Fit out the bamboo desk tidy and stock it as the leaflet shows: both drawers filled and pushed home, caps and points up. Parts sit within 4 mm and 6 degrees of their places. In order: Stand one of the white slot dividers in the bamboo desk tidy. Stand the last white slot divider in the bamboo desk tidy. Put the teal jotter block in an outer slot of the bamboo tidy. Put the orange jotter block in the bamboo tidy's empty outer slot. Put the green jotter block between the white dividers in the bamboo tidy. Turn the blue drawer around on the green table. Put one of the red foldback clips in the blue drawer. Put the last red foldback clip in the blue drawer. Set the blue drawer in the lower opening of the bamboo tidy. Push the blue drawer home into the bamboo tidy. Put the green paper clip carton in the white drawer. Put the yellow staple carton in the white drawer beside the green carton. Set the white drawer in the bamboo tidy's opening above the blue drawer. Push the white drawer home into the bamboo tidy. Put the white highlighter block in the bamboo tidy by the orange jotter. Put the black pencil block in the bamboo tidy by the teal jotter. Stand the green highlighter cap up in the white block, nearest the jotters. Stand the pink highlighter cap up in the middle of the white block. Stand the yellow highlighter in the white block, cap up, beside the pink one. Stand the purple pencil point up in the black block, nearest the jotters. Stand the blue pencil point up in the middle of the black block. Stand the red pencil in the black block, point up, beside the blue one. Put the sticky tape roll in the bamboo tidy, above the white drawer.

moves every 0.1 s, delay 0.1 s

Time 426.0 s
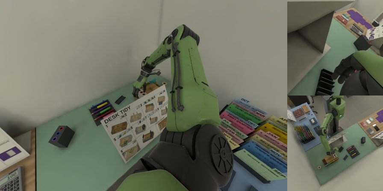C546 R490620375500600502429501429059t515510624i524584625m506584625r490540566e533526346 E451546

B500500567
B500500571
B500500575
B500500578
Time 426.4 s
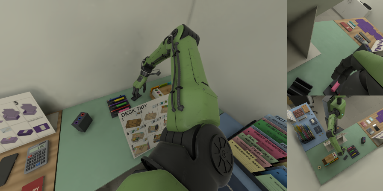C546 R490620375500600502429501429059t515510624i524584625m506584625r490540566e534526345 E451546

B500500579
B500500579
B500500577
B500500573
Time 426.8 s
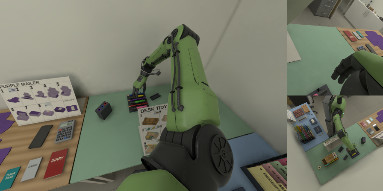C546 R490620375500600501430501429059t515510624i524584625m506584625r490540566e534526345 E451546

B500500568
B500500562
B500500555
B500500547
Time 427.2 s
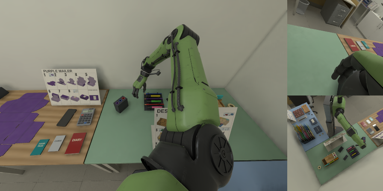C546 R490620375501600501430501429059t515510624i524584625m506584625r490540566e533526345 E451546

B500500538
R501500500 B500500528
B500500517
R502500500 B500500508
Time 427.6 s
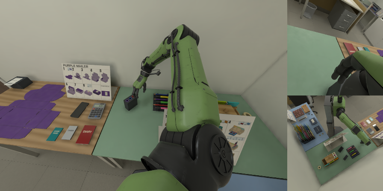C546 R490620375501600502430502429059t515510624i524584625m506584625r490540566e532526346 E451546

hold
hold
hold
hold
R500498500
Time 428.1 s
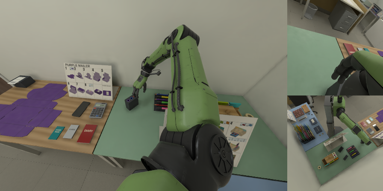C546 R490620375500600501430501429059t515510624i524584625m506584625r490540566e531526346 E451546

R500494500e500494500
R500490500e500489500
R500491499e500490500
hold
